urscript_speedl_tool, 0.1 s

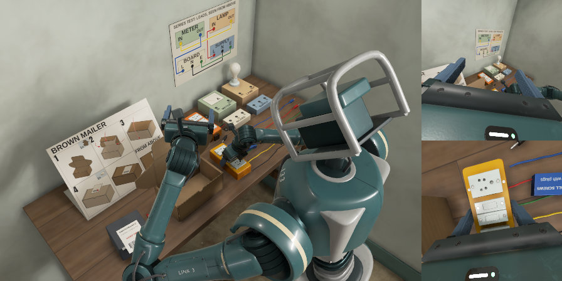R 62 1033 1011, -26 91 32, 76 -1 65, 78. L -70 608 784, 5 7 100, 100 8 -6, 110. Base. Camera 1072, -1 68 74, 100 2 0

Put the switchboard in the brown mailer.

speedl(in_tool([0.022, 0.018, -0.116, 0.19, 0.05, -0.31]), a=5) # right
rq_move(109) # right
speedl(in_tool([0.000, 0.000, 0.000, 0.00, 0.00, 0.00]), a=5) # left
rq_move(0) # left
set_base([0.000, 0.000, 0.00])
